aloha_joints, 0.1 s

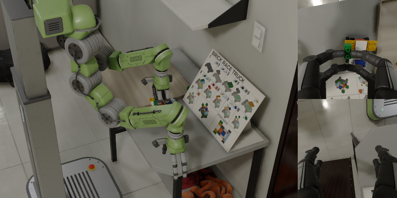R joints 55 -4 39 82 105 165 -33, 311 -529 101, 0 0 -100, 14 99 0, 126, tips 18 -74 147, 18 74 147, -18 74 147, -18 -74 147. L joints -47 19 32 63 116 152 64, 420 -173 128, 0 0 -100, 16 99 0, 10, tips 18 13 131, 18 -13 131, -18 -6 131, -18 5 131. Torso joints 657. Base. Camera -322 -1700 1439, 32 72 -61, 91 -41 0
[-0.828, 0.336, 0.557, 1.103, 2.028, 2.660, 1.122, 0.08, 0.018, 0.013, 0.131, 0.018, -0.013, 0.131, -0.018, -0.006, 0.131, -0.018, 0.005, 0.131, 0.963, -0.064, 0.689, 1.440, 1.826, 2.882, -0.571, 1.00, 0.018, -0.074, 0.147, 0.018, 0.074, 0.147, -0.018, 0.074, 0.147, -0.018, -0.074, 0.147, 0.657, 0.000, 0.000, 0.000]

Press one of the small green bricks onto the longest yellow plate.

[-0.832, 0.351, 0.523, 1.101, 2.040, 2.633, 1.153, 0.00, 0.018, 0.010, 0.129, 0.018, -0.009, 0.128, -0.018, -0.001, 0.128, -0.018, -0.001, 0.128, 0.963, -0.063, 0.688, 1.439, 1.827, 2.882, -0.570, 1.00, 0.018, -0.074, 0.147, 0.018, 0.074, 0.147, -0.018, 0.074, 0.147, -0.018, -0.074, 0.147, 0.657, 0.000, 0.000, 0.000]
